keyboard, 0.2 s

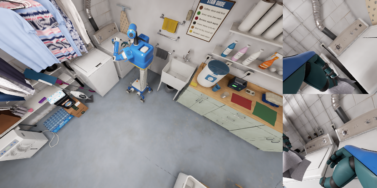R -381 1254 1824, -61 34 -72, -76 0 65, 40, tips 15 19 124, 21 74 125, 4 74 125. L -515 1138 1724, -21 95 21, 73 30 -61, 0, tips 13 -31 125, 22 -45 124, 3 -46 125. Base. Camera 2350, 1 88 48, 100 -1 0

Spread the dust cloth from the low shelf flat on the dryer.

R> a1 s1 L> a1 f1 s1
